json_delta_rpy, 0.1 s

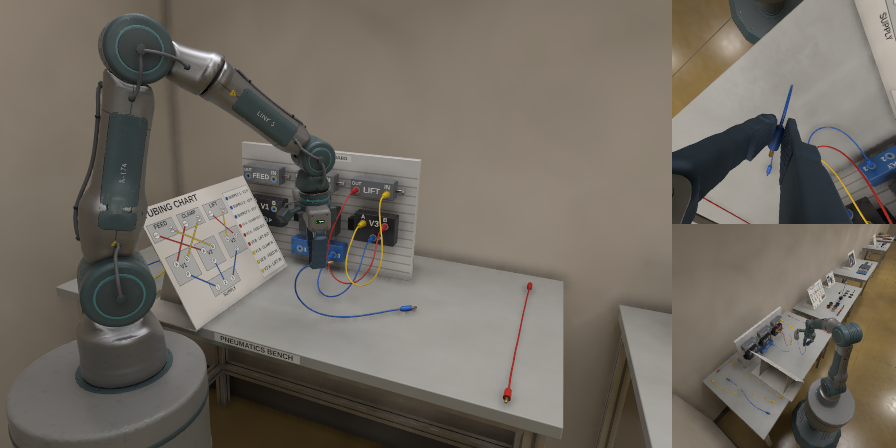R 385 -219 163, 11 1 -99, 76 64 9, 11. Base. Camera -523 -722 593, 85 43 -31, 46 -89 3

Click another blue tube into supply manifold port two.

{"arm": {"position": {"x": 12.1, "y": 17.2, "z": -3.6}, "rotation": {"roll": -0.6, "pitch": 0.3, "yaw": 5.2}, "grip": 0.08}}
